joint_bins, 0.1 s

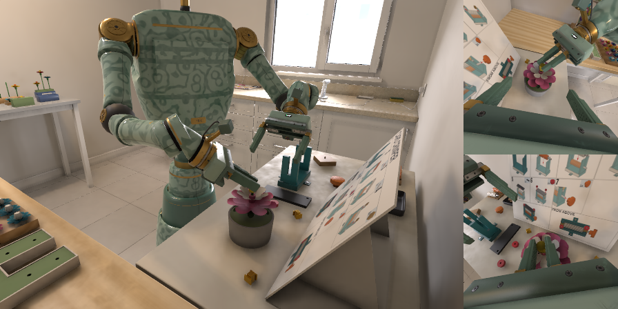R joints 45 10 -26 65 -132 75 -77, 609 -44 997, 32 77 -55, 92 -38 -1, 17. L joints 41 22 -35 92 -137 71 -47, 560 49 1041, 40 -71 -58, -87 -49 0, 110. Torso joints 423. Base. Camera 1053 -338 1281, -82 44 -38, 46 89 2

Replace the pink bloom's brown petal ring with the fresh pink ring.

128 128 128 126 129 127 126 0 128 128 128 128 128 128 128 255 128 128 128 128
